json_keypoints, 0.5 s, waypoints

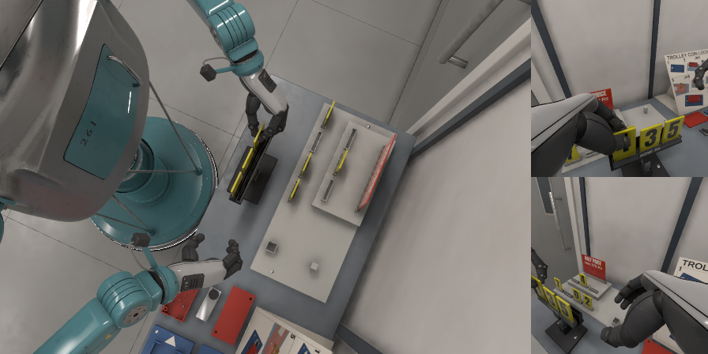R 358 -153 1053, -2 58 -81, 100 2 0, 45, tips 15 17 125, 21 77 125, 4 76 125. L 375 83 1025, -5 -59 -81, -99 13 -3, 0, tips 15 -40 125, 21 -54 126, 4 -55 125. Base. Camera 450 -173 2100, -3 16 -99, 96 28 1
{"right": {"points": [359.7, -223.5, 1150.1, 325.3, -154.1, 1052.9, 389.9, -152.6, 1052.6], "thumb": [15.2, 16.7, 124.5], "index": [21.0, 76.8, 125.0], "middle": [3.7, 76.0, 125.4]}, "left": {"points": [380.8, 153.1, 1121.8, 365.0, 84.2, 1024.3, 384.9, 81.6, 1025.0], "thumb": [14.8, -40.4, 124.6], "index": [20.6, -54.4, 125.7], "middle": [4.3, -55.1, 125.2]}, "base": [0.0, 0.0, 0.000]}

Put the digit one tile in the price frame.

{"right": {"points": [359.6, -223.5, 1150.1, 325.2, -154.1, 1052.9, 389.9, -152.6, 1052.6], "thumb": [15.3, 16.6, 124.5]}, "left": {"points": [380.2, 156.0, 1108.3, 364.7, 85.1, 1012.3, 384.6, 82.7, 1012.9], "thumb": [16.1, -53.1, 120.1], "index": [20.2, -46.2, 122.7], "middle": [4.5, -51.1, 123.4]}, "base": [-0.1, -0.1, 0.000]}
